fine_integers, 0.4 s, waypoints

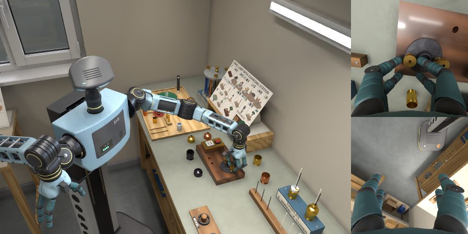R 271 -389 424, 0 0 -100, 0 100 0, 112, tips 19 -66 131, 19 66 131, -19 66 131, -19 -66 131. L 573 382 73, 0 0 -100, -85 53 0, 29, tips 19 22 131, 19 -23 131, -19 -22 131, -19 22 131. Base. Camera 854 -699 1175, -41 69 -59, 86 51 0
27128,-38935,42441,14,-31395,-18,11170,1858,-6585,13116,1857,6570,13121,-1857,6570,13121,-1857,-6570,13121,57256,38243,7288,15293,-27421,23,2884,1888,2248,13121,1857,-2256,13132,-1857,-2223,13117,-1857,2188,13084,0,0,0

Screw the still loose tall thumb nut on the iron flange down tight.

27118,-38938,42443,14,-31393,-5,11170,1858,-6583,13117,1857,6567,13123,-1857,6567,13123,-1857,-6567,13123,57601,38029,7309,11800,-29081,9,1738,1888,1748,13121,1857,-1656,13132,-1857,-1723,13117,-1857,1788,13084,3,-2,0
